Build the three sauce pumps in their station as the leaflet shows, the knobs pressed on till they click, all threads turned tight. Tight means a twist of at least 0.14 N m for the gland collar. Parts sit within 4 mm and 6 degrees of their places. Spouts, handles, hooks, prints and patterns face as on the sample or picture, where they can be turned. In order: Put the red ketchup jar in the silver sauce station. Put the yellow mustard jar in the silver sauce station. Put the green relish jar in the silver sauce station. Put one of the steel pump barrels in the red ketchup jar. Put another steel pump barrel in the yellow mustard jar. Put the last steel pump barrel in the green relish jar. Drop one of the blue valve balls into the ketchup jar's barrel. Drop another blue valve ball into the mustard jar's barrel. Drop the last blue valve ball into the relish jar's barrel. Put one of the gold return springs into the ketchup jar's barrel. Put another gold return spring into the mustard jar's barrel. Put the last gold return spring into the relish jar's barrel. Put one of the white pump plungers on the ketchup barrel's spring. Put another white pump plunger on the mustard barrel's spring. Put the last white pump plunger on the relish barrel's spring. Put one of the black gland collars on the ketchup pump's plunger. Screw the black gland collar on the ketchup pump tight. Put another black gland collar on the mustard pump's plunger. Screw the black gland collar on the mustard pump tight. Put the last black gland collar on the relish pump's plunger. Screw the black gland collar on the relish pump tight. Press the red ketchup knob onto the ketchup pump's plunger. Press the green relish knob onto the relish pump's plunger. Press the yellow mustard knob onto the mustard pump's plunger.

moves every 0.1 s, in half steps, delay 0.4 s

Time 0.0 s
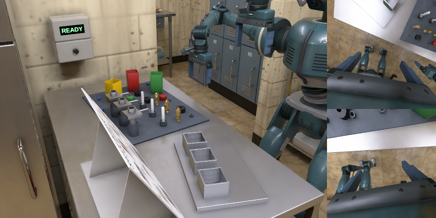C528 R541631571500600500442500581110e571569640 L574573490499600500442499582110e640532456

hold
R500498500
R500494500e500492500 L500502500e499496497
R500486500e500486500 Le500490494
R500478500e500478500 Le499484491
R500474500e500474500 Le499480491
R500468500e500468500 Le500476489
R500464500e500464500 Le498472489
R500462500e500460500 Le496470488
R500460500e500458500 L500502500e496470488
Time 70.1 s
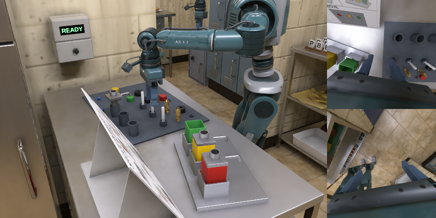C528 R553604697500600500523500597110e624542720 L487614478499600501467498594045e563558459

L432506581500490500500e423498557
L431506578500490500500
L430508580500492500500
L432508581502492501500
L437506576501494503500
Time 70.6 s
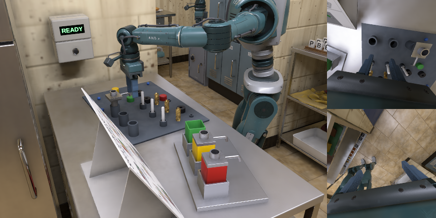C528 R553604697500600500523500597110e624542720 L468615500500600502458498591045e540557470

L448504560499496502500
L464504541500496500500
L481502521
L493500508
hold
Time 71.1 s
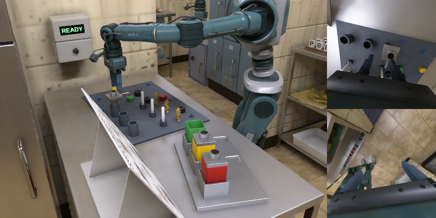C528 R553604697500600500523500597110e624542720 L451617521500600502451498587045e522558489

hold
L499522497499500502500
L498544496
L499548497e501512503
L498534499
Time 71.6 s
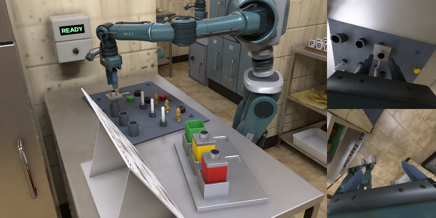C528 R553604697500600500523500597110e624542720 L447617525500600502450498586045e517559497

L500518500499502502500
hold
hold
L500500500500500500477
hold
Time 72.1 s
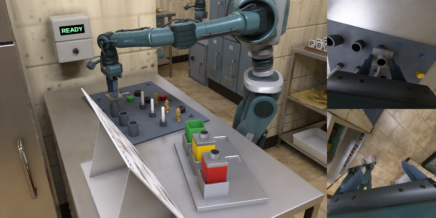C528 R553604697500600500523500597110e624542720 L447626524499600502450498586045e517561497

hold
hold
hold
hold
L500500500500500500493
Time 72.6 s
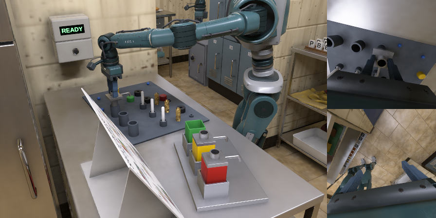C528 R553604697500600500523500597110e624542720 L447627524499600501450498587031e517562497

L500500500500500500504
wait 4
L500476500
L500452500
L501430498
L506426494499500502500
L521440480499502502500
L541460462500504500500
L561472443501508498500
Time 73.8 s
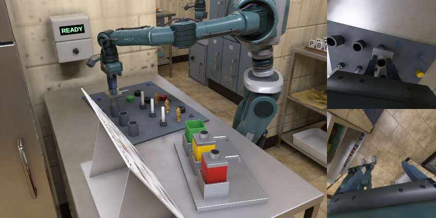C528 R553604697500600500523500597110e624542720 L447622524499600501450498587027e517560496

L573476431501508498500e568488419
L579476428500510500500
L581476429500512500500
L579476428501512498500
L579476428499512497500
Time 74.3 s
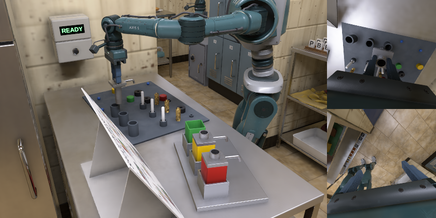C528 R553604697500600500523500597110e624542720 L455609517498600501453498588028e524555485

L579476428498512499500
L579476428500512500500
L579476428501512498500
L579476428499512497500
L578476427498512499500
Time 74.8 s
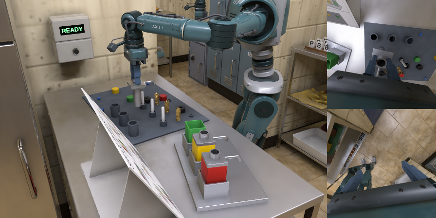C528 R553604697500600500523500597110e624542720 L476603497498600501463498593028e545555467

L578476427500512500500
L579480428500512500500e581520489
L579486428500512500500e583526493
L578500430500510500500e580520498
L573510434499508497500e581498501
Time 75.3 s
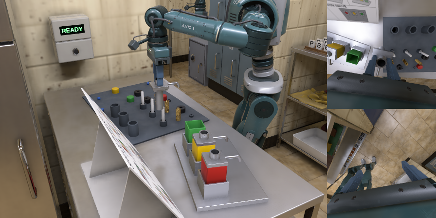C528 R553604697500600500523500597110e624542720 L497597478498600500473499596028e569558457

L555522449e568482503
L535534467498504499500
L516556484500502500500
L505576496
L500572500
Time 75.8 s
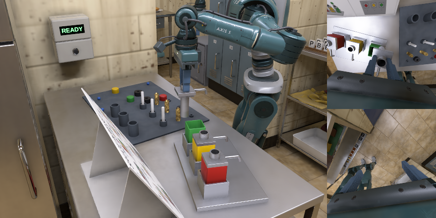C528 R553604697500600500523500597110e624542720 L518596459498600501483499599028e591562456

L500554500
L502528501
L502508501
hold
hold
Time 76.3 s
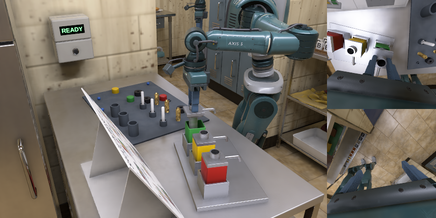C528 R553604697500600500523500597110e624542720 L522612455498600501484499599028e598560457

L502500501499500502500
L503502502495502504500
L504504500491502507500e519510504
L506504501489502507500
L506506501491500507500
L503508502492500505500
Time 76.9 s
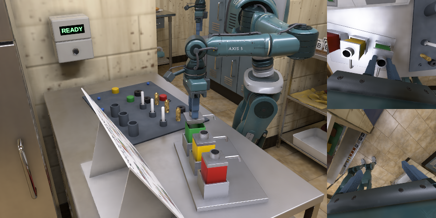C528 R553604697500600500523500597110e624542720 L523616455498600500484500599028e599560457

L502508501495500504500
L502506501
L502504501
L504502505
L505502508501500498500
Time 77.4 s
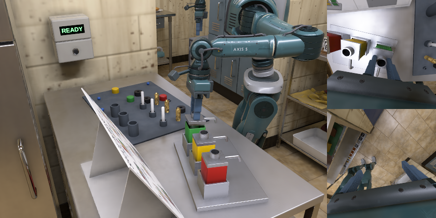C528 R553604697500600500523500597110e624542720 L524618455492599492485507599028e603561458

L502504504506500494500
L500506500510500492500
L498508496512500491500
L498508496511500493500
L497506498
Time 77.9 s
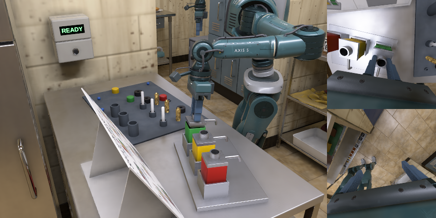C528 R553604697500600500523500597110e624542720 L525619456492599492485507599028e604561458

L498506499
L500498500500500500500
hold
hold
hold
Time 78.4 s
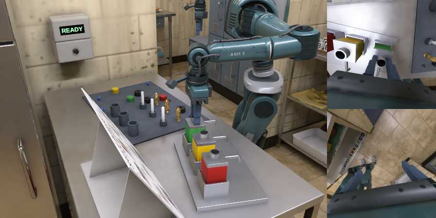C528 R553604697500600500523500597110e624542720 L524621455498600500485500599028e600560457

hold
hold
L500498500500500500510
L500500500
hold
hold
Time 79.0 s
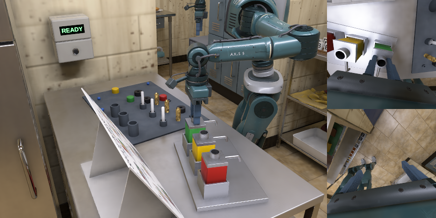C528 R553604697500600500523500597110e624542720 L524621455498600500485500599027e600560457

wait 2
L499478502
L497456505
L492452521
L486462543500500500495
L477484570
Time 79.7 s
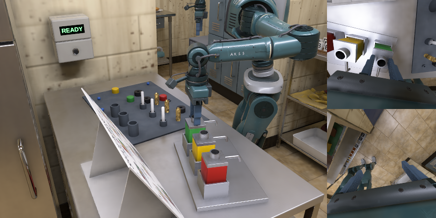C528 R553604697500600500523500597110e624542720 L524621455498600500485500599037e600560457

L472504590
L469516600501500498500e447500495
L467520604e438502496
L467520604e428500500
L467520604
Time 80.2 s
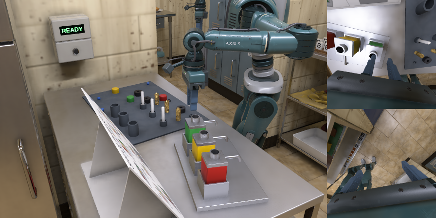C528 R553604697500600500523500597110e624542720 L521612464498600500485500599032e597559456

L467518604502498501500
L469520605
L468520602
L468520602501500498500
L467518604
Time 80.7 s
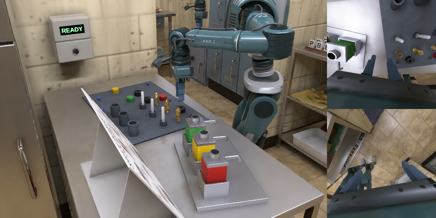C528 R553604697500600500523500597110e624542720 L512617491499600500485500599032e579559456

L467518604e399500545
L468520602e403496554
L468518602502498501500e409502565
L467518604e412506571
L467520604
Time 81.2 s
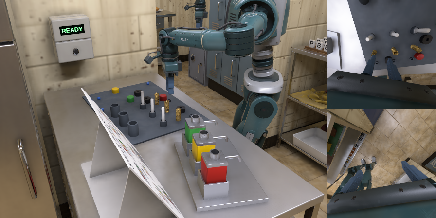C528 R553604697500600500523500597110e624542720 L504622519500600501484499599032e553559463

L467518604
L470520603
L468520602
L467520604
L467518604
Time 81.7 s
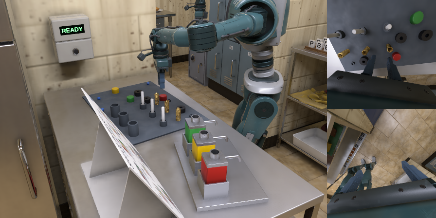C528 R553604697500600500523500597110e624543720 L495627547500600501483499599032e529560480

L468518602500498500500
L467518604e472510602
L467520604e480508604
L468520602502500501500
L469518596
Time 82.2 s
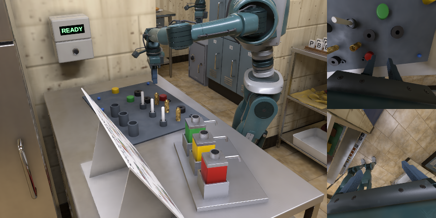C528 R553604697500600500523500597110e624543720 L486632575500600501483499599032e513564505

L475512578
L482510554
L489506526
L495502509
hold
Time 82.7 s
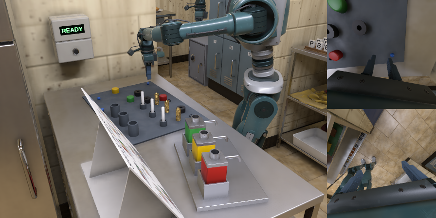C528 R553604697500600500523500597110e624542720 L478637602501600501482499598032e509568534

hold
L504510498
L508524498
L508540498
L503548499
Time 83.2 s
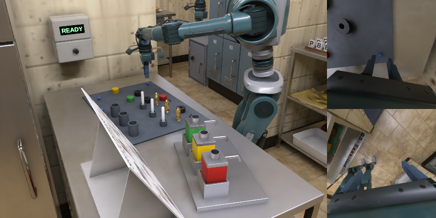C528 R553604697500600500523500597110e624542720 L476638609501600502482499598032e509570543

L500542500
L500530500
L500514500
hold
hold
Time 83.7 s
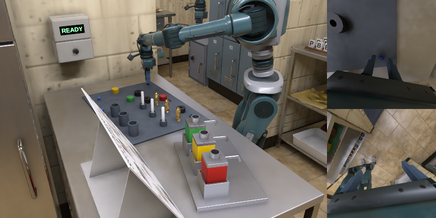C528 R553604697500600500523500597110e624542720 L477647609501600501482499598032e510574544

L500500500500500500479
L500500500
hold
hold
hold
hold
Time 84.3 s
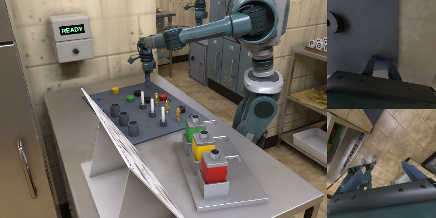C528 R553604697500600500523500597110e624542720 L477650609500600502482499598028e511576544

L500500500500500500496
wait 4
L505486480e493484477
L511470458
L516452433
L521446417
L525446406
L528452401e512466393
